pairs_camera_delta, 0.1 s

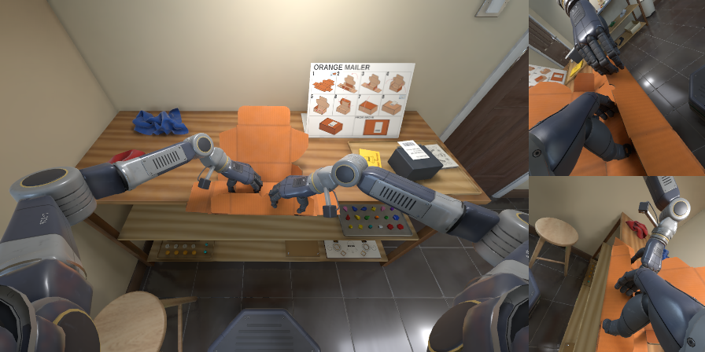R 72 97 645, -6 62 78, -96 -24 11, 62, tips 15 9 124, 20 85 125, 4 85 125, -12 85 121, -28 88 109. L -70 56 728, 1 61 79, -100 0 1, 63, tips 15 -8 124, 21 -86 125, 4 -85 125, -12 -86 122, -27 -88 109. Base. Head 0 50. Camera 1412, 0 -64 -77

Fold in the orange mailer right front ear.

R: position x=+10 y=+3 z=-27 rotation rx=-0.5 ry=+0.0 rz=+0.0 thumb thumb_x=+0 thumb_y=+0 thumb_z=+0 index index_x=+0 index_y=+0 index_z=+0 middle middle_x=+0 middle_y=+0 middle_z=+0 ring ring_x=-2 ring_y=+1 ring_z=+0 little little_x=+0 little_y=+0 little_z=+0 | L: position x=-2 y=+15 z=+16 rotation rx=-0.3 ry=+0.6 rz=+0.2 grip=-15 thumb thumb_x=-2 thumb_y=-11 thumb_z=+0 index index_x=+0 index_y=+3 index_z=+0 middle middle_x=+1 middle_y=+0 middle_z=+0 ring ring_x=+0 ring_y=+1 ring_z=+0 | base forward=+0 left=+0 turn_left=+0.0
